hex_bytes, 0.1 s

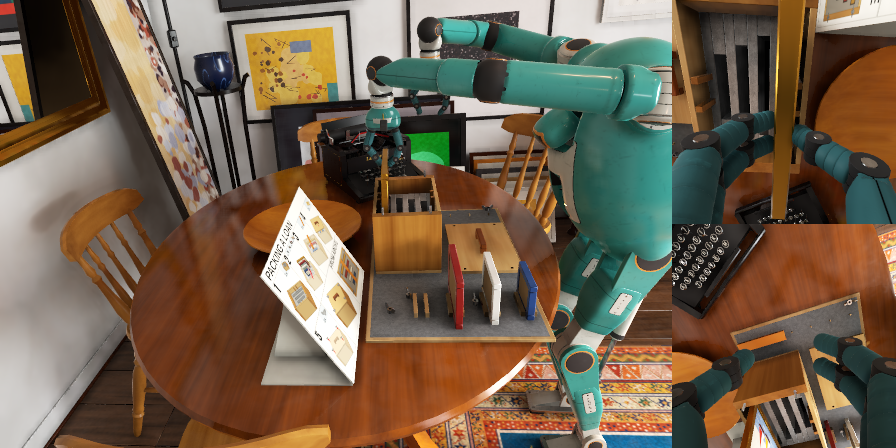R 260 397 1547, 1 100 1, 94 0 -35, 50, tips 0 -34 145, 12 33 147, -12 33 147. L 91 453 1271, 0 100 0, -99 0 10, 10, tips 0 14 144, 12 -14 146, -12 -14 146. Base. Camera 736, -4 44 89, 100 9 0

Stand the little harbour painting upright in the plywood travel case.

8008008008008008009B180080080080080080080080080080080681781D80E7F2FFF800800800800800800800800800800800800
